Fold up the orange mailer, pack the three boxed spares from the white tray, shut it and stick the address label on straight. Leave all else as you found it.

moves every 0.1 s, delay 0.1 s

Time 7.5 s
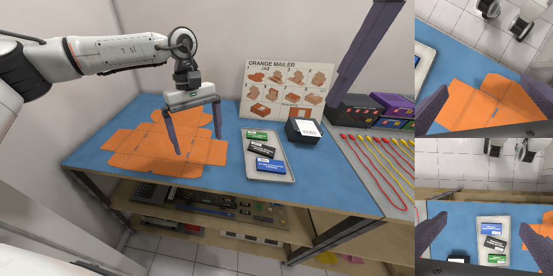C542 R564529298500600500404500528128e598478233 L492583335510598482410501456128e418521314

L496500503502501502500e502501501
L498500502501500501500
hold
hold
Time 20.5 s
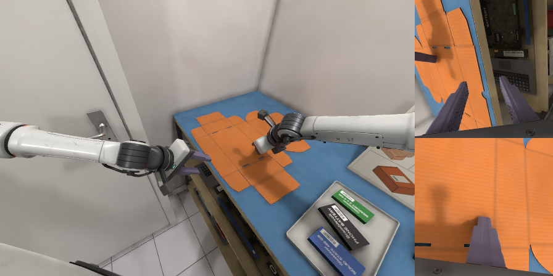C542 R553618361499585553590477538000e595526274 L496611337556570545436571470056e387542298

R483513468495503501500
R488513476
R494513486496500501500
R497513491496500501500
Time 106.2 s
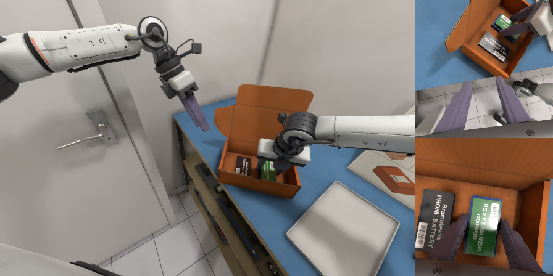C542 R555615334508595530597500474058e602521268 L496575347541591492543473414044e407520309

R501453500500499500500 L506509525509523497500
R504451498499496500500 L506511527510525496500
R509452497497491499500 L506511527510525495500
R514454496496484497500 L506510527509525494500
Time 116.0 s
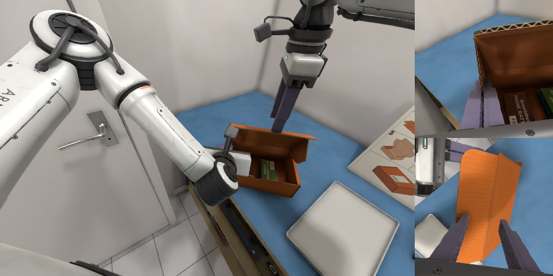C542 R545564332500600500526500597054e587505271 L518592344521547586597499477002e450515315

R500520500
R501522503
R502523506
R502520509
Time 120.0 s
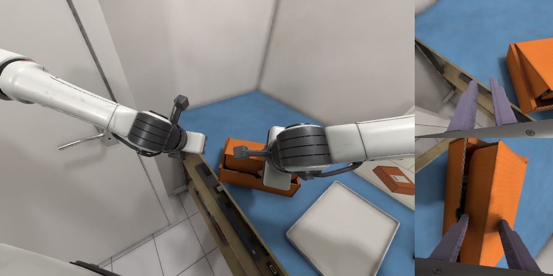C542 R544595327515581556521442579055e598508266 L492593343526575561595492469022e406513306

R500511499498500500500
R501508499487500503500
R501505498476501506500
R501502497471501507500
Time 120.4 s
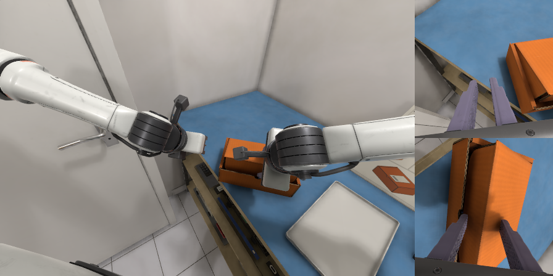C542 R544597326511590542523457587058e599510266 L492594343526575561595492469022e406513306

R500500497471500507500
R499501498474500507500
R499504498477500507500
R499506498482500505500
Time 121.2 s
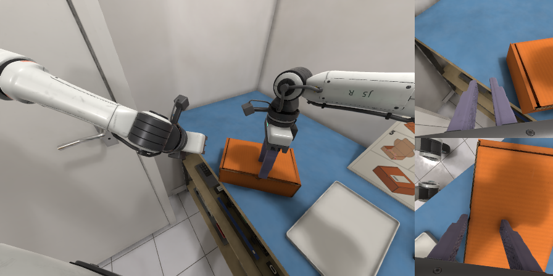C542 R543601324498600491526510596058e592521274 L492593343526575561595492469022e406512306

hold
hold
R509489497502502499486 L504480500500496504500
R520476495505504497500e516479484 L508462499500494507500e525468497
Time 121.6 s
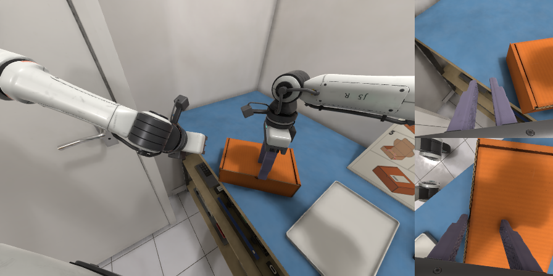C542 R544601324498600492526509596058e594519272 L492593343525575561595493470022e408510306

R533475493509507495500e523476476 L507471497500496505500
R541484491511509493500e528480471 L502490499
R544491491512511491500
R545492491513511490500
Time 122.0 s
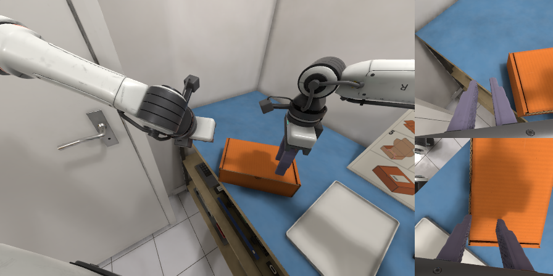C542 R562592320509599509539488591044e606510260 L494583343517576563597498475022e413504305

R546492490512511490500
R546492490511511490500
R545493491511512489500
R542493491510511489500e510493479
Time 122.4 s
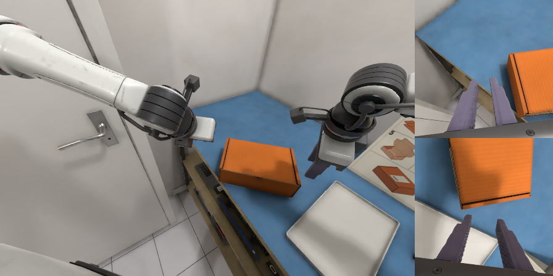C542 R580589316525594523549468581044e615507247 L494583343517576563597498475022e412504305

R525495494506506493500
R508498498
R501501500500501499500
R500501501
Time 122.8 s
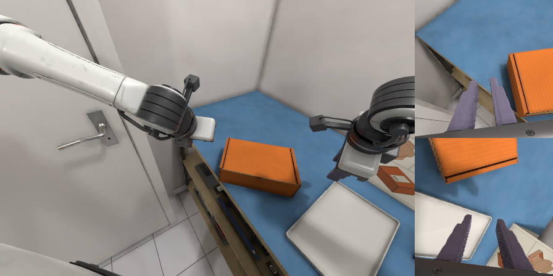C542 R589587314534590528553457573044e616505244 L494583343517576563597498475022e412504305

hold
B499500499
B494500490
B485500474
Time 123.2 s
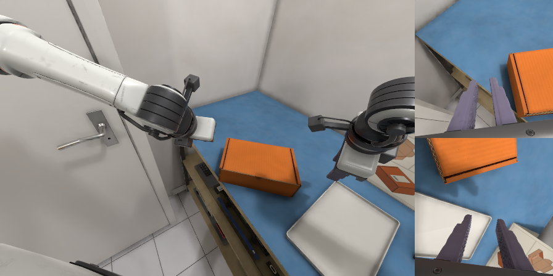C542 R589587314535590527553457573044e616505243 L494583343517576563597498475022e413503305

R501499498 B476501457
L501499498 B469502445
R500499498 L501499499 B466502440
B468501442
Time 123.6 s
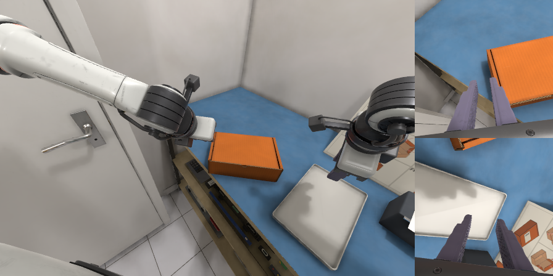C542 R589587314535590527553457573044e616505239 L494583343517576562597499475022e414504305

R500500500 L500500500 B473501451
B480501465
L499501501 B490501483
R499500502 L498501501
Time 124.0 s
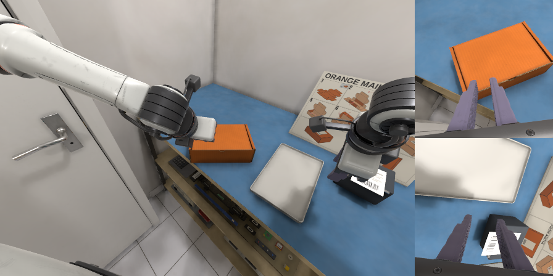C542 R589587314535590528553457573044e616506244 L494582343517576563597499475022e413504306

R499501503
hold
hold
hold
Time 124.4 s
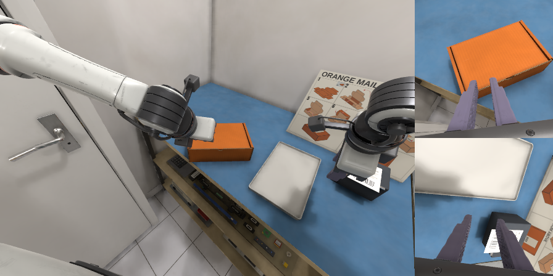C542 R589587314535590528553457573044e616505244 L494583343517576563597498475022e412504305

hold
R523505493509502496500 L487493496498499501500
R544509486518504493500e533528460 L474485491496499502500
R550510482522504492500e537544450 L470481489496499503500
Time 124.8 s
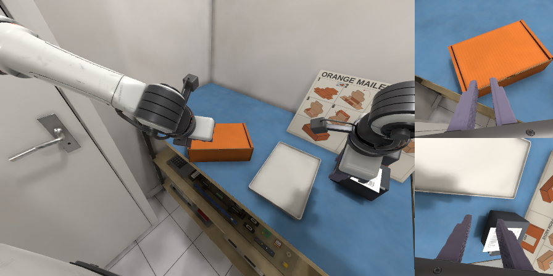C542 R599589311541583538552445565044e623511235 L488579341516578560597499476022e406503301

R546509484520504491500e528545453 L469482490496498504500
R527505491512503494500e514528472 L469484491496498503500
R509500498 L471485491496498503500
L482491495
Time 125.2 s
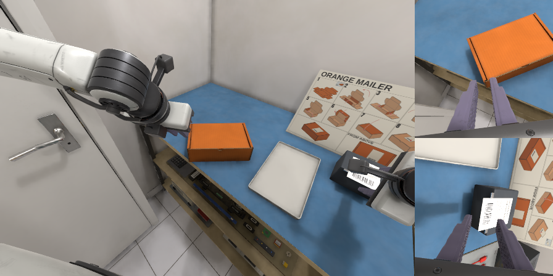C542 R611591307549571551549429551044e631524222 L475572337511582556598502478022e394503293

L495497499
hold
hold
hold
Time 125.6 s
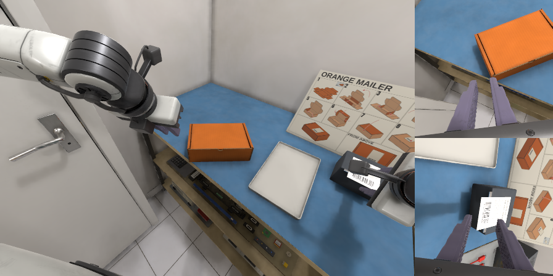C542 R611591307549571551549429551044e631523222 L474571336510582556598503479022e393503292

hold
L500500501
L499500501
hold
hold
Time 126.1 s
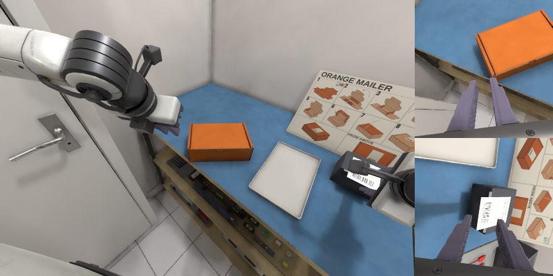C542 R611591307549571551549429551044e631523222 L473571337510582556598503479022e393503292

hold
R510513510
R520525519e501515506
R519525518500501500500e501516507
R513518513
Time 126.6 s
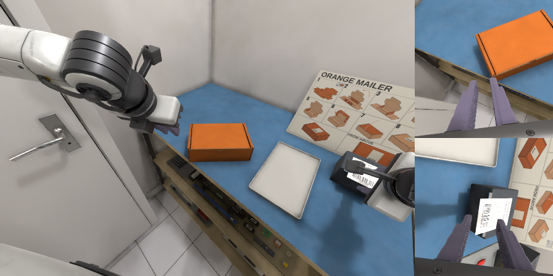C542 R618599313549571550550430551044e631528225 L473571336510582556598503479022e393503292

R506508507
R502502502
hold
hold
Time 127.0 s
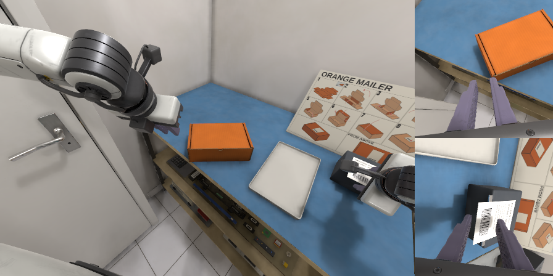C542 R619601315550571550550429550044e631529226 L473571337510582556598503479022e393503292

R500500500500500500460 L500500500500500500540
R500500500500500500460 L500500500500500500540
R500500500500500500460 L500500500500500500540
R500500500500500500466 L500500500500500500540
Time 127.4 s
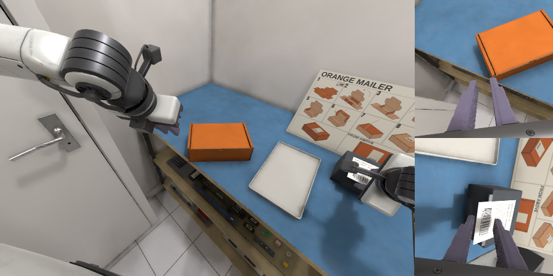C542 R619602314549572550550430551014e631529226 L473571337510582556598503479030e393503292

R503497503501500499500 L500500500499500500540
L502501502499500500540
L502501502500500500538
hold
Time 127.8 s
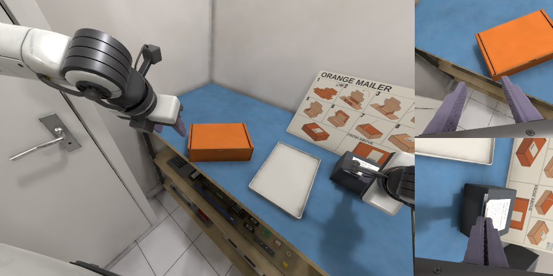C542 R620598315551568552548427548002e631528226 L474571337510583556598502479062e393503292

hold
hold
hold
hold
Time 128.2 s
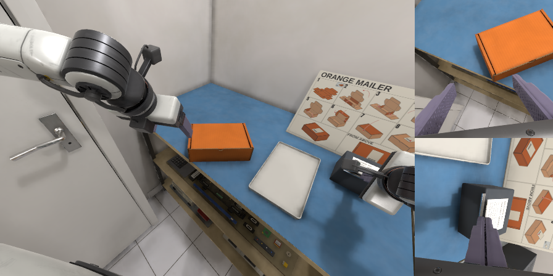C542 R620598316552567553547426548000e631528226 L474571337510582556598502479100e393503292

R500514499 L503502504500502500500
R502506501 L509507512500512500500
R504497504 L516513521501523500500e487518500
R507487507 L518516525501528499500e487520500
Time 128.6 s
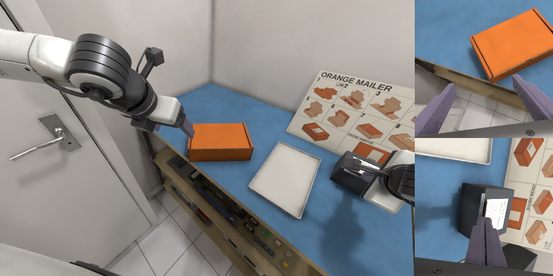C542 R620596316550570551549429550000e631528225 L478575342523582552590502456100e390508292

R509477510 L518516524501529498500e491519501
R507475507 L518515524501529498500
R507475507 L518515524501529498500
R508475507 L519515524501529498500
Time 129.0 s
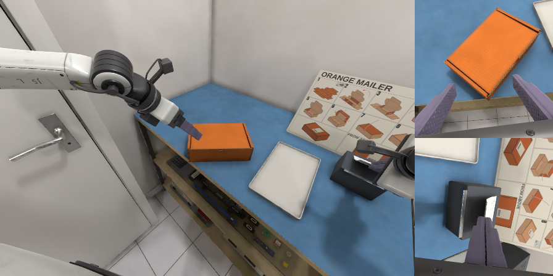C542 R624587319549571551549429551000e631524223 L485581352543581539566501425100e388515294

R507474507 L519515524501528498500
R504472504 L518515524501528498500
R498471503 L517516524501529499500
R481481509500496500500e495487509 L518516524501529499500
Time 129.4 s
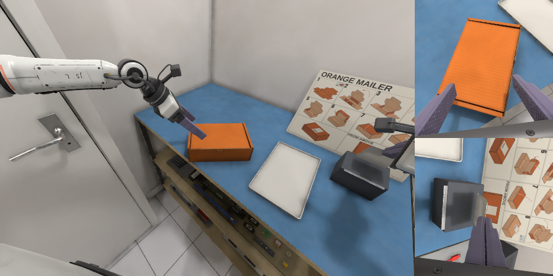C542 R624573322549571551549429551000e630521223 L494589364558580513523499403100e397524304

R463494517500492500500e492487520 L517514522501527498500
R456499520500491499500e490489526 L510508514501516498500
R454500520500490500500e488490527 L503502505501505499500
R454498519500490500500
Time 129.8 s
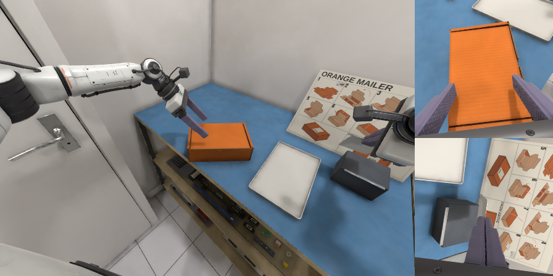C542 R604572330541571558541429558000e626515233 L498592368561579501502499400100e408530311

R455498519500490500500
R455500521500490500500
R455500520500490500500
R455499520500490501500e482493525
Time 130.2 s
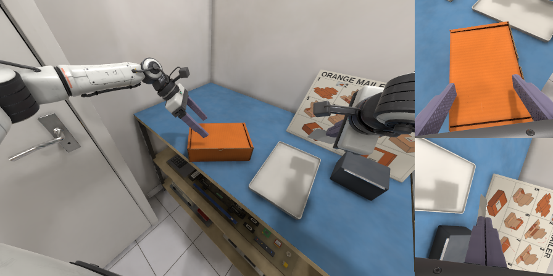C542 R584572339532571563531429563000e618513246 L498591368561579501503500400100e407530311

R455499520500490501500e481493524
R455498520501490500500e480496524
R455499520501490500500e479497523 L500501500
R455499520500490500500
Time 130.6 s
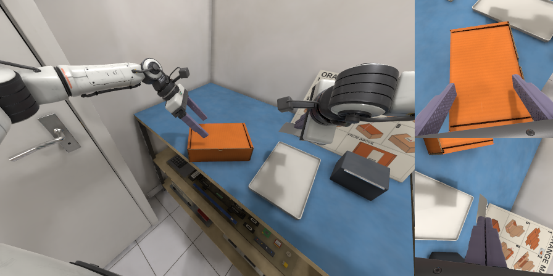C542 R563571348522571567522429567000e609510257 L498592368561579502503500400100e407530311

R455499519500490500500
R455499519500490501500
R455498520500490501500
R455499520501490500500
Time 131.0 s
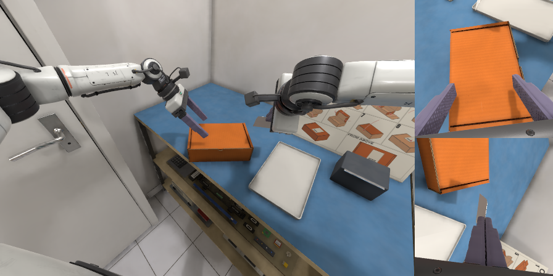C542 R543571357512571569512430570000e598511267 L498592368561579502503500400100e407530311

R455499520501490500500
R455499520500490500500e472502516
R457501519500490500500e472503515
R463510516501492500500e476509514
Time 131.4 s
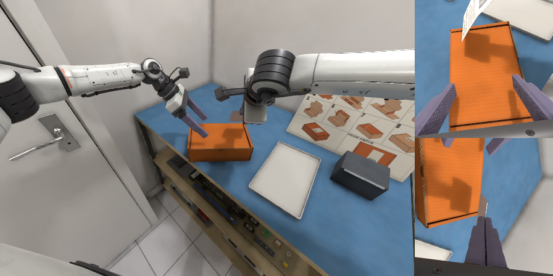C542 R526571365503571570502430571000e585512275 L498592368561579502503500400100e407530311

R471519513501494501500e482514512
R484515507501496501500e491511507
R496505502e499502501
Re500499500
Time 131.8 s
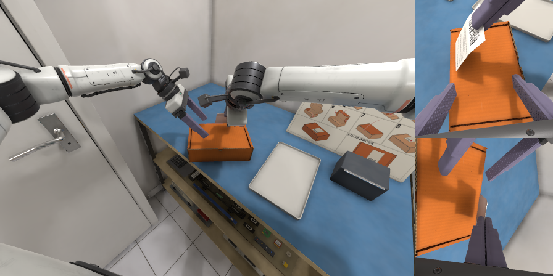C542 R518576369498570571498429570000e579516278 L498592368561579502503500400100e407530311

hold
R500502500 L500502500
R501511500 L500513500
R501520499 L501523501
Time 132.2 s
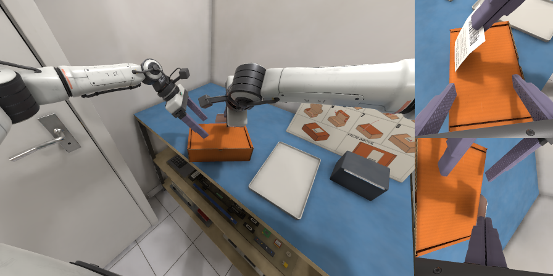C542 R518578369498570571498429570000e580517279 L498594368561579501503500400100e407531311

R501521495 L501523501
R501518490 L500517500
R501518487 L500509500
R500522488
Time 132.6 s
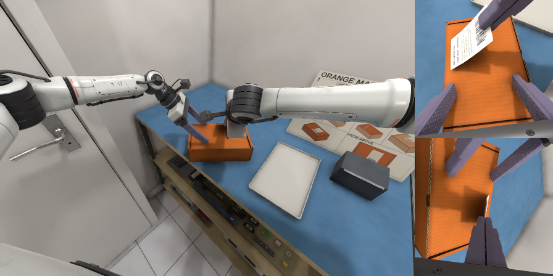C542 R518587365498570571498429570000e582521279 L498600369562578503503501400100e408534312

R500524490
R501522491
R501518494
R501513497
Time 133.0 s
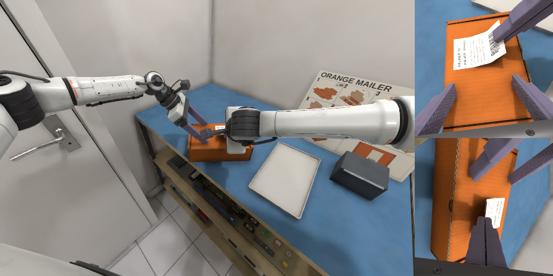C542 R518596361498570572498428570000e583525280 L498600369562578503503502400100e407534312

R500508498
hold
hold
R500502498498501500514
hold
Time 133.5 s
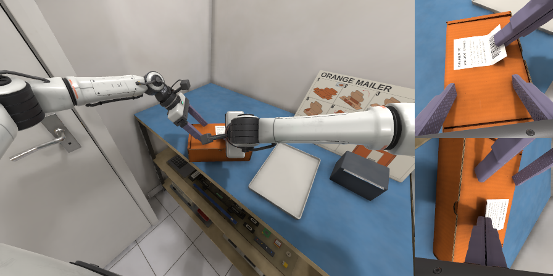C542 R518597361498569572498428569000e583526280 L498600369562578503503502400100e407534312

hold
hold
R501502499
hold
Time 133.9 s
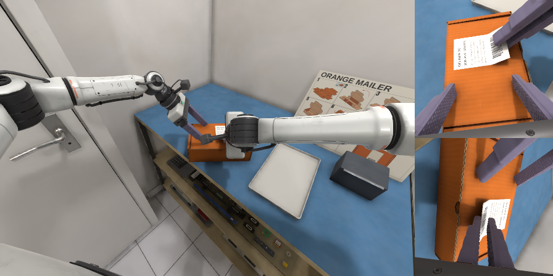C542 R518598360498570571499429570014e583526280 L498600369562578503503502400100e407534312

R501499502
R501498501
R501495498
R501492493
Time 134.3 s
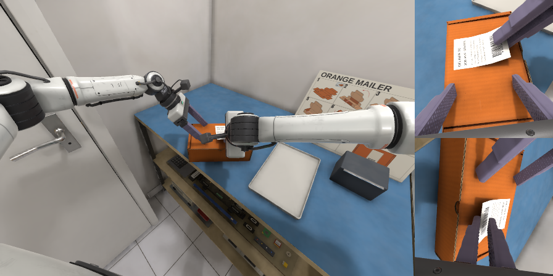C542 R518596359499570571499429570014e583525280 L498600369562578503503502400100e407534312

R500489488
R500487486
R500489489
R500496495
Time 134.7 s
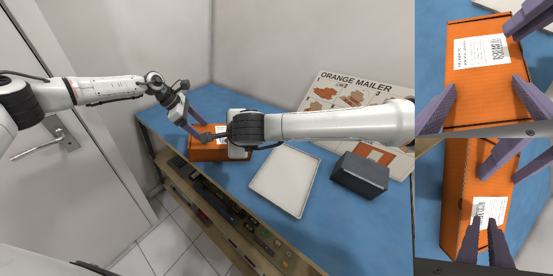C542 R518591354498570571499429570014e586522278 L498600369562578503503502400100e407534312

hold
hold
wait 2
R500502502
R500502503
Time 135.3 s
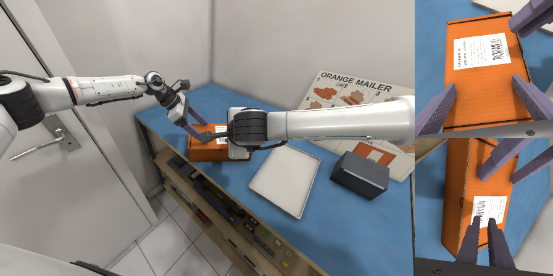C542 R518591353499570571499429570014e586521278 L498600369562578503503502400100e407534312

hold
hold
hold
R500503520500500500486e492500503
R499505539
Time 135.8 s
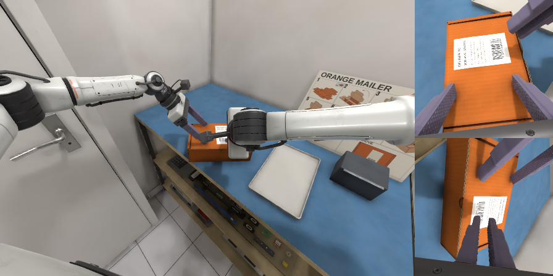C542 R518591355498570571499429570014e584522279 L498600369562578503503502400100e407534312

R499505545
R499505544
R499506544
R499509541500499500500
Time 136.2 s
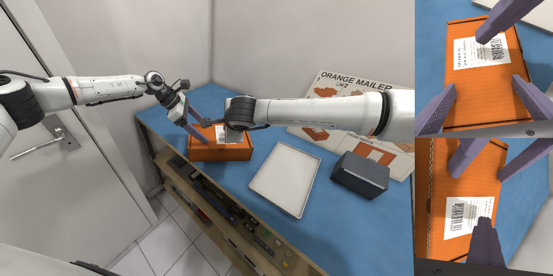C542 R518593374499571571499429571000e575527283 L498600369562578503503502400100e407534312

R499517529
R499524513
R500517493
R501507478
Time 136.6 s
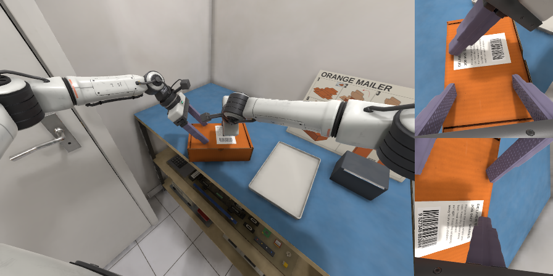C542 R518599384498570571498429570000e571532284 L498600369562578503503502400100e407534312

R501508470
R500508468
R500508467
R500507467e511492496
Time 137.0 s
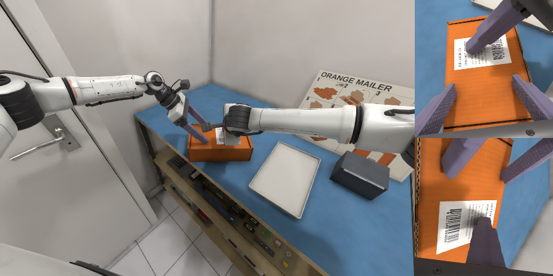C542 R518599370498569572498428569000e579530282 L498600369562578504503502400100e407534312

R501507467
R501507469
R501507480
R500506491
